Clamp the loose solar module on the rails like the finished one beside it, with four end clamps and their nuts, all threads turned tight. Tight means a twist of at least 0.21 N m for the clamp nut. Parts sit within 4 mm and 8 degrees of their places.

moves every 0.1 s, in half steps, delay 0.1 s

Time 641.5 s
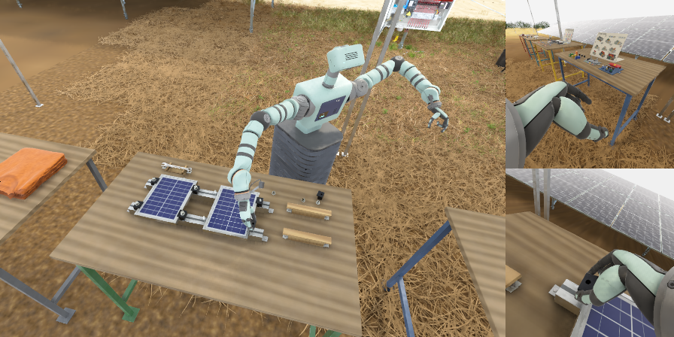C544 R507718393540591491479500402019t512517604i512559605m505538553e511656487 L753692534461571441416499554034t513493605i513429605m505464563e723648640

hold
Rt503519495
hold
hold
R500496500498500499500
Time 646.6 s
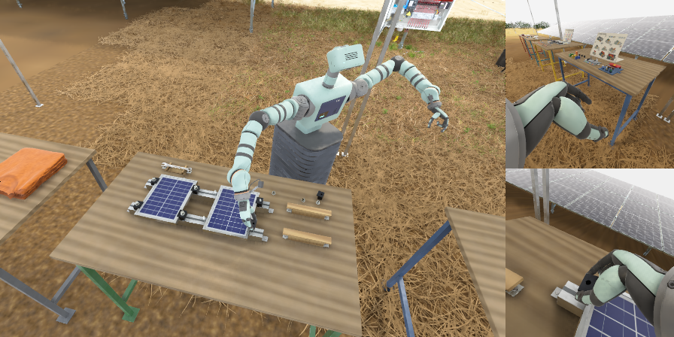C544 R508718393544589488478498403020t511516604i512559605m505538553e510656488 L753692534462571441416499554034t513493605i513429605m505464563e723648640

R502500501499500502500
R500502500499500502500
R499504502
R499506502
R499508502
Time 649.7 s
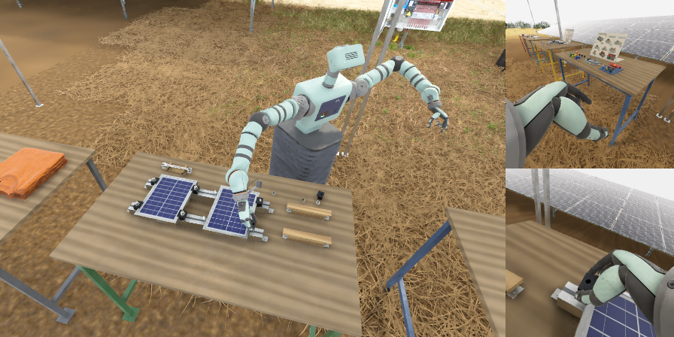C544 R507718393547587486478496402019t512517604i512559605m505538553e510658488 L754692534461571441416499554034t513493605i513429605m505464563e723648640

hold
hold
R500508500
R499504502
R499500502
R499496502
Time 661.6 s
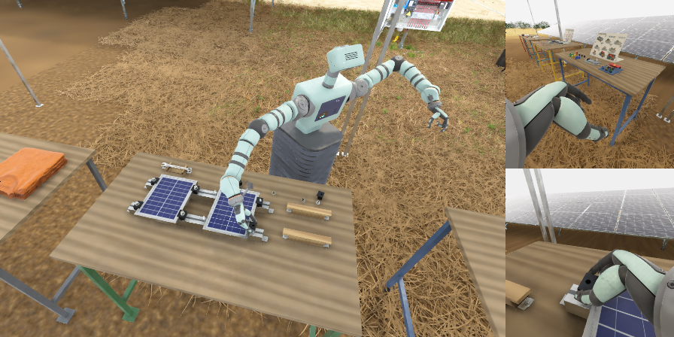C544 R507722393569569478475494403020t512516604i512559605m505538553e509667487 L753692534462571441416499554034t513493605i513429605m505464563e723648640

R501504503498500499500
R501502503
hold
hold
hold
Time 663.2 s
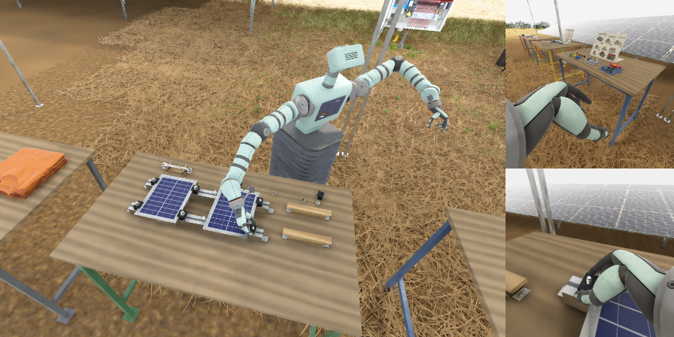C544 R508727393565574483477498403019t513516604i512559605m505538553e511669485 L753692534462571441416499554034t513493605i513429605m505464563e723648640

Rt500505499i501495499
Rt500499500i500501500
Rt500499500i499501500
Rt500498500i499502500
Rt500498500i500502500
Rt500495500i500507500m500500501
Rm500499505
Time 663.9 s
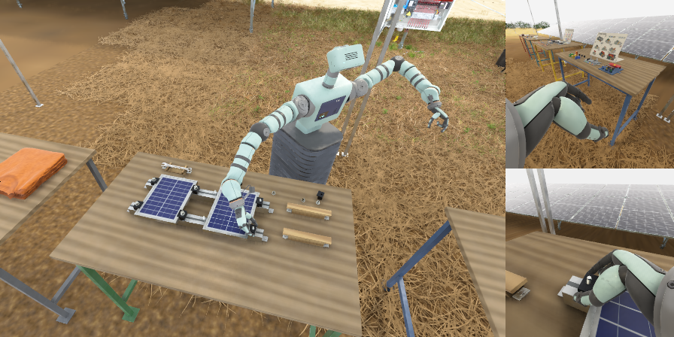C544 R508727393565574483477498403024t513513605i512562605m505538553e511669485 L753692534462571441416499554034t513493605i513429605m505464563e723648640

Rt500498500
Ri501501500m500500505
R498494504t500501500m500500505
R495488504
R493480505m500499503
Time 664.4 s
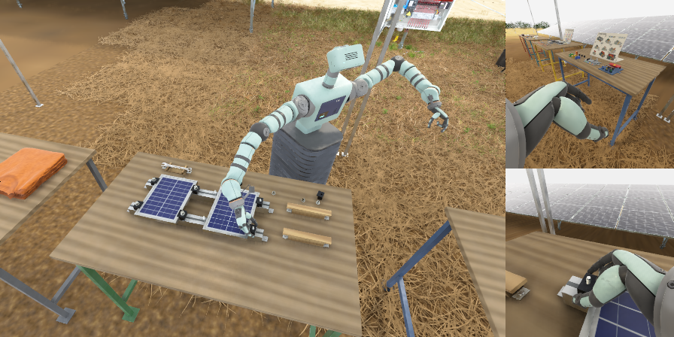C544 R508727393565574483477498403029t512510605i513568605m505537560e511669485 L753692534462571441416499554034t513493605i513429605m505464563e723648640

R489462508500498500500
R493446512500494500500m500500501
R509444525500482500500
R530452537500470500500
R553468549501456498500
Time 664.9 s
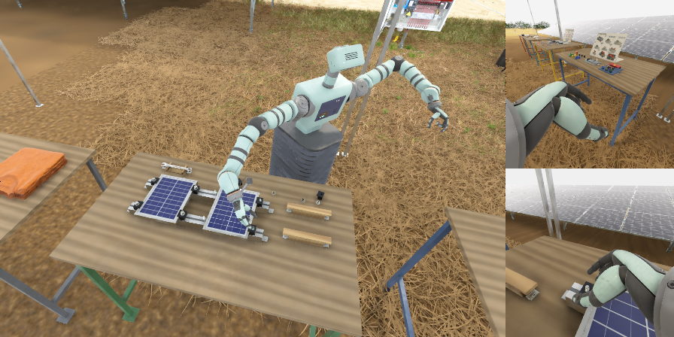C544 R508716397566574489487498401029t512511605i513568605m505537562e509663487 L753692534462571441416499554034t513493605i513429605m505464563e723648640

R569484561501444498500
R578492566501438498500
R583494568501436498500
R584496571501434498500
R586496572501434498500
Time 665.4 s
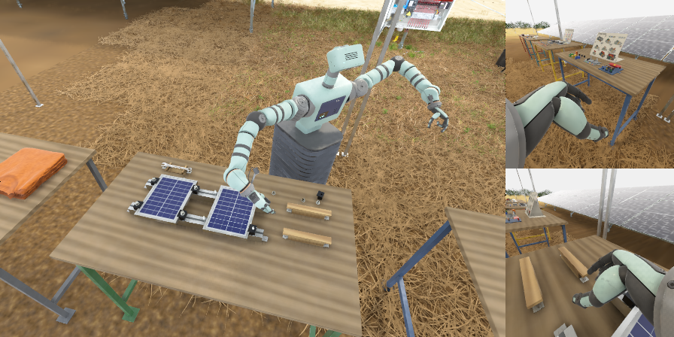C544 R527713414563574524538498408029t512511605i513568605m505537562e507659490 L753692534462571442416499554034t513493605i513429605m505464563e723648640

R587496570503434499500
R587496570503434499500
R589496571503434499500e525492479
R588496573503434499500e527494476
R589496574503434499500
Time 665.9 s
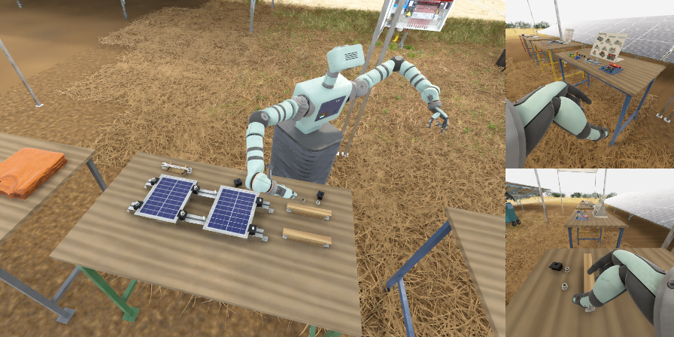C544 R550713434537573557584499446029t512511605i513568605m505537562e510657488 L753692534462571441416499554034t513493605i513429605m505464563e723648640

R589496574501434498500
R589496574501434498500
R589496574503434499500
R589496576502434501500
R589496576502434501500e564496462
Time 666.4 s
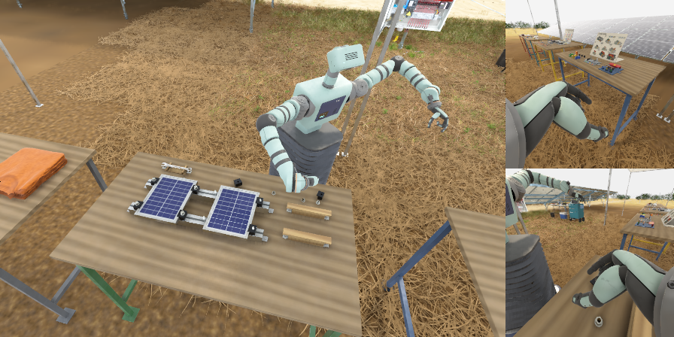C544 R573713454497572569600499505029t512511605i513568605m505537562e518656482 L753692534462571441416499554034t513493605i513429605m505464563e723648640

R589496576500436500500e574494461
R588496578501436498500
R587498579502436501500
R585496578502438501500
R582496575500440500500
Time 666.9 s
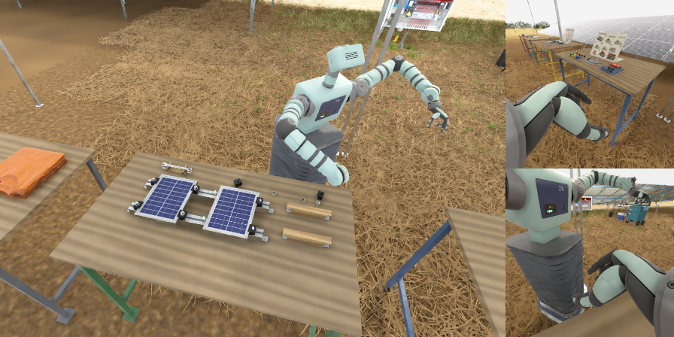C544 R595712474457572555578500562029t512511605i513568605m505537562e538655472 L753692534462571441416499554034t513493605i513429605m505464563e723647640

R574496570500444500500
R553496554501458498500
R534498534501474498500
R514498517
R500498504500498500500
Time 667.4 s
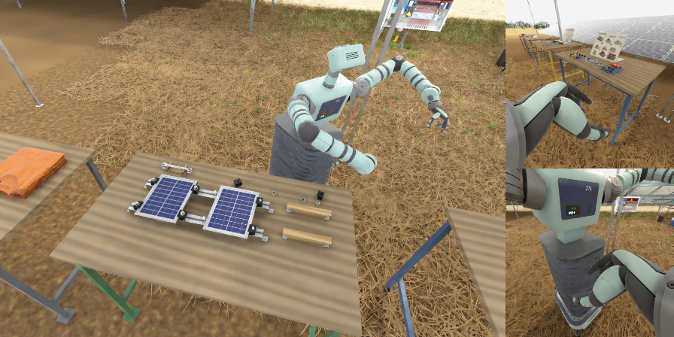C544 R611712488439572534548500588029t512511605i513568605m505537562e562656468 L754692534461571441416499554034t513493605i513429605m505464563e723647640

hold
hold
hold
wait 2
R496498500
hold
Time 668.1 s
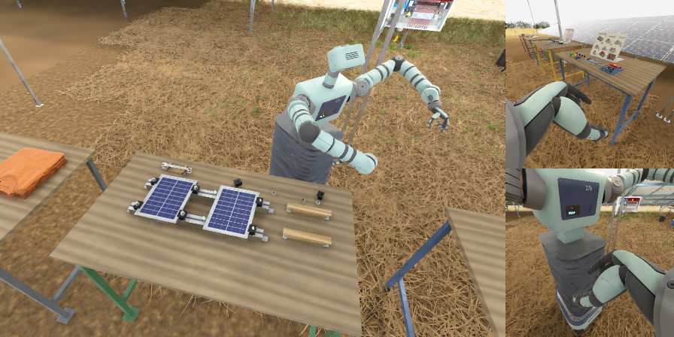C544 R611712488439572534548500588029t512511605i513568605m505537562e562656468 L754692534461571441416499554034t513493605i513429605m505464563e723647640

R496498500
hold
hold
B501499500
B506494500
B515485500
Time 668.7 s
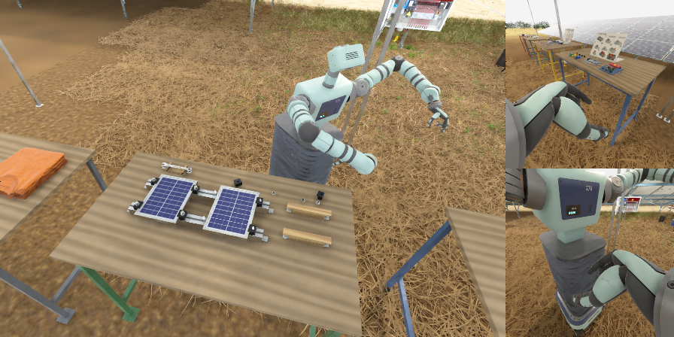C544 R610712487439572534548500588029t512511605i513568605m505537562e562656468 L754692534461571441416499554034t513493605i513429605m505464563e723647640

B526475501
B535467501
B540462500
B541461500
B539463501
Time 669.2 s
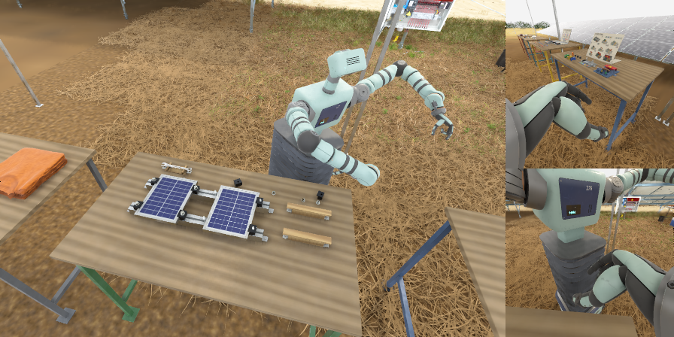C544 R606713467439571534548500588029t512511605i513568605m505537562e558656447 L749692514461571441416499554034t513493605i513429605m505464563e719648619

R499492511498500499500 B534468501
B526475500
B515485500
hold
R502494513
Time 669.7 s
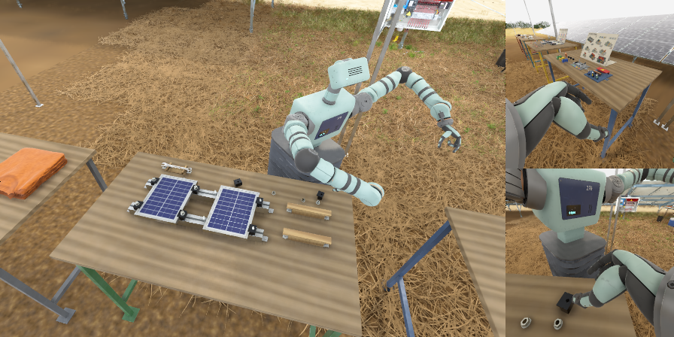C544 R602713444439572534548499588029t512511605i513568605m505537562e554656425 L745692491462572442416499554034t513493605i513429605m505464563e714647598

hold
hold
hold
hold
hold
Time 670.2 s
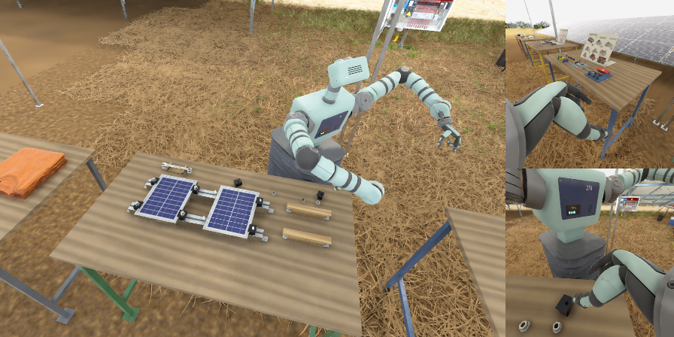C544 R602712446439572533548500588029t512511605i513568605m505537562e554656426 L745692493462571441416499554034t513493605i513429605m505464563e714648598

hold
hold
hold
R492512502
R486530504
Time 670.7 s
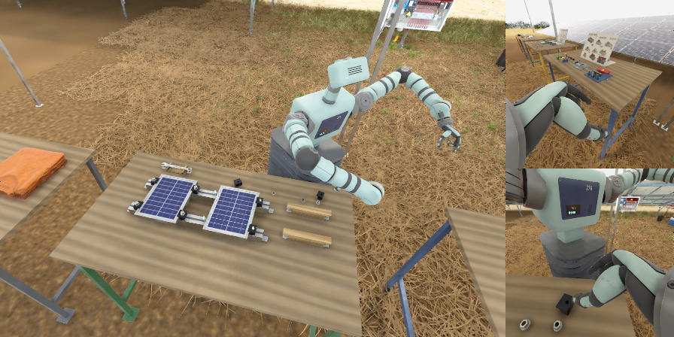C544 R602712445439572533548500588029t512511605i513568605m505537562e554656425 L745692493462571441416499554034t513493605i513429605m505464563e714647598

R477552508
R470570513
R466572516
R469564515
R473548512
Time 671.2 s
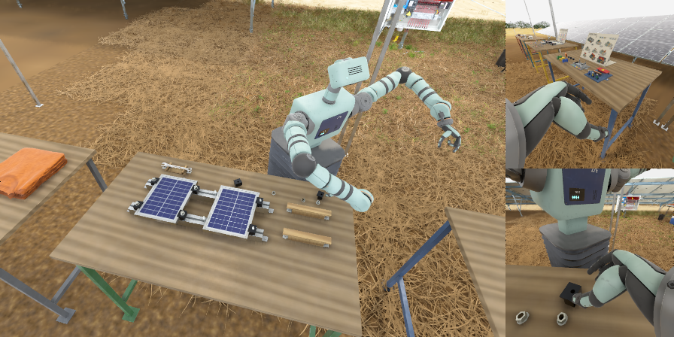C544 R596728448439572534548500588029t512511605i513568605m505537562e551663424 L745692492462571441416499554034t513493605i513429605m505464563e714647598

R479530509
R485516507
R490508506
hold
hold
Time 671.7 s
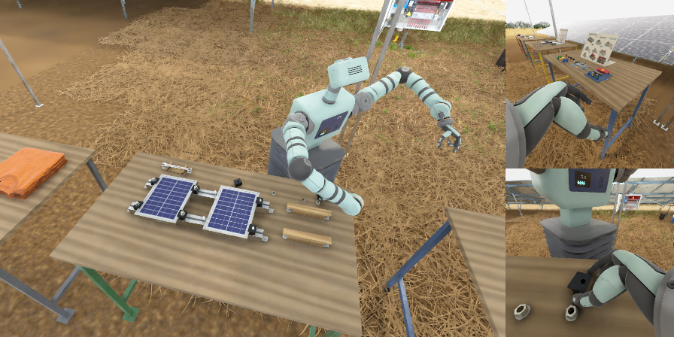C544 R592736450439572533548500588029t512511605i513568605m505537562e549668424 L745692492462571441416499554034t513493605i513429605m505464563e714647598

hold
R496498498499500502500t500505500i500495500
R497500496
R496500498t500505500i500495500
Rt500505500i500495500
Rt500504500i500495500
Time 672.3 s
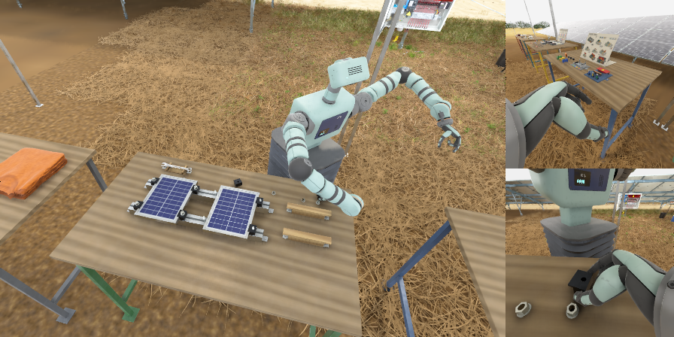C544 R591737449438571533548500588022t513515605i513563605m505537562e549668424 L745692492462571441416499554034t513493605i513429605m505464563e714647598

Rt500502500i500497500
Rt501509498i501490498m500500498
Rt501517496i502484496m500500497
Rt501519495i502482495
Rt502520495i503480494m500500497
hold
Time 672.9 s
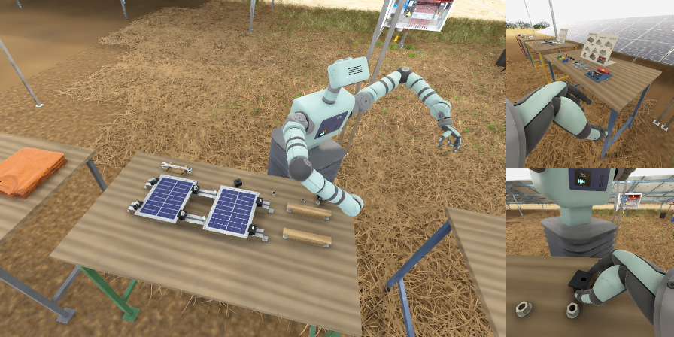C544 R591737449438571533548500588018t512518604i513561605m505537560e549668424 L745692492462571441416499554034t513493605i513429605m505464563e714647598

Rm500500497
R499496502
R499494502
R497488501m500500498
R497476501
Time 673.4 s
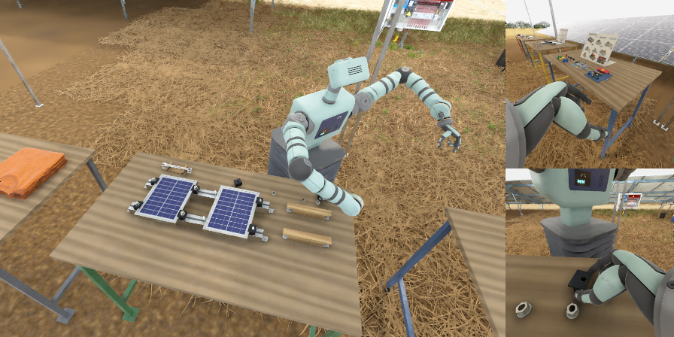C544 R591736450438571533548500588018t512518604i514560605m505537556e549667424 L745692492462571441416499554034t513493605i513429605m505464563e714647598

R497460501
R497442501m500501498
R499428502
R499422502
R499426502
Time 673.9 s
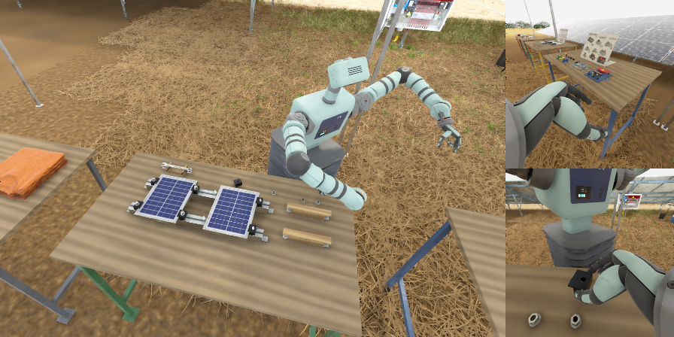C544 R591724449438572533548501588019t512518604i514560605m505538553e546661425 L745692492462571441416499554034t513493605i513429605m505464563e714647598

R497444501
R497464501
R497482501
hold
hold
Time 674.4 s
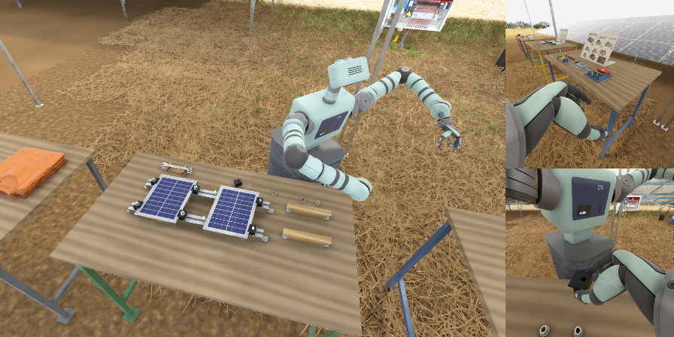C544 R591712449438572533548501588019t512518604i514560605m505538553e543655426 L745692492462571441416499554034t513493605i513429605m505464563e714647598

hold
B499499500
Rt504520495 B496496500
R496498503 B491492500
B485488500
B480484500
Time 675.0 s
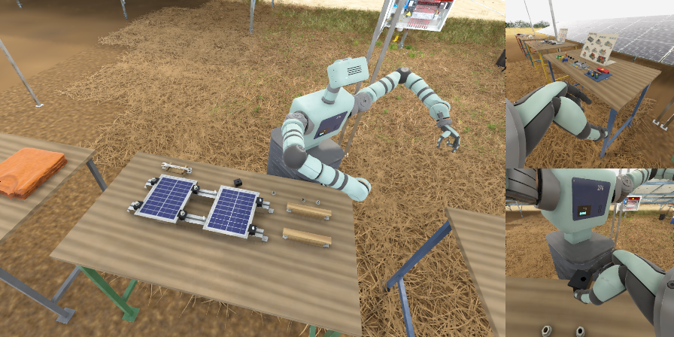C544 R589712450438571533548501588019t514517605i514560605m505538553e538654428 L743693493461571441416499554034t513493605i513429605m505464563e709647600

B476480499
B472476499
B467473500
B463470500
B460466499
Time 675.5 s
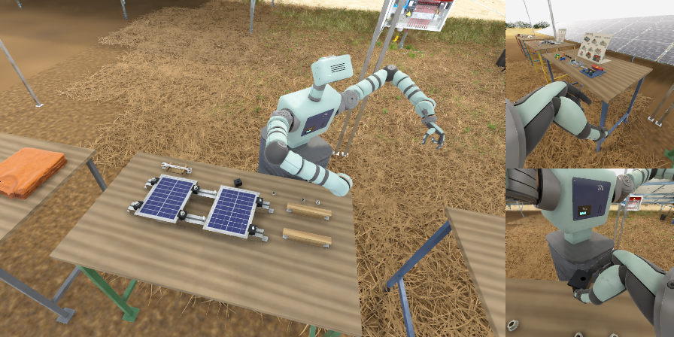C544 R569712456438571533548500588019t514517605i514560605m505538553e518655435 L723693499461571441416499554034t513493605i513429605m505464563e689647606

B457463499
B454461500
B451459500
B448458499
B447456499
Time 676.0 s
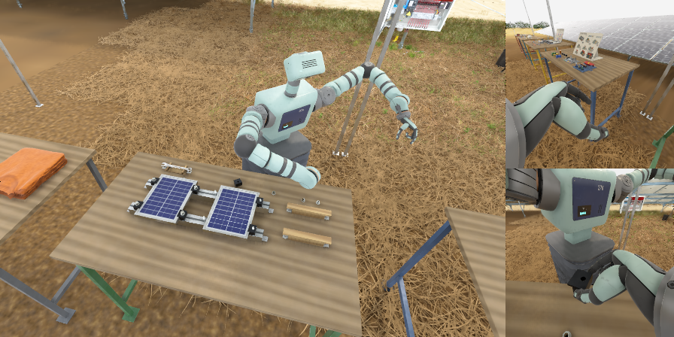C544 R541712465438571533548500588019t514517605i514560605m505538553e492655442 L695692507461571441416499554034t513493605i513429605m505464563e664647613

B446455499
B445454499
B444454499
B444453499
B445454499
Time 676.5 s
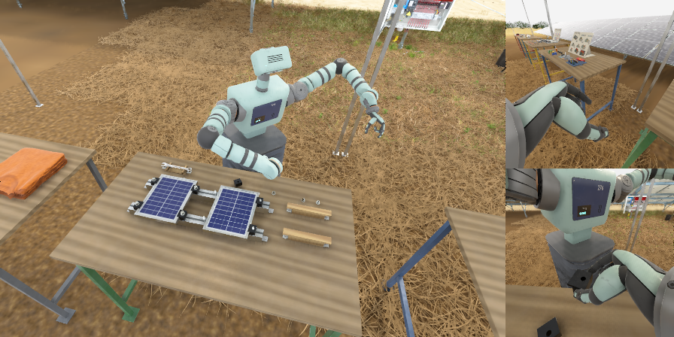C544 R503712477438571533548500588019t514517605i514560605m505538553e455655455 L658692519461571442416499555034t513493605i513429605m505464563e627647625

Rt501520495 B447455500
B448456500
B449458499
B451460499
B454462499
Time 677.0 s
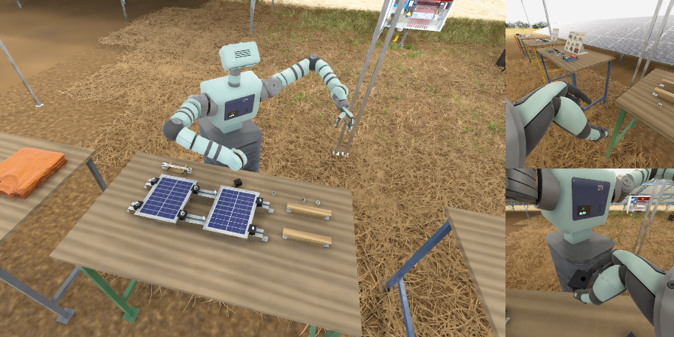C544 R466712489439571534548500588019t514517605i514560605m505538553e418655466 L621692530461571442416499555034t513493605i513429605m505464563e591648636

B458464500
B461467500
B464470499
B468474499
B473477500
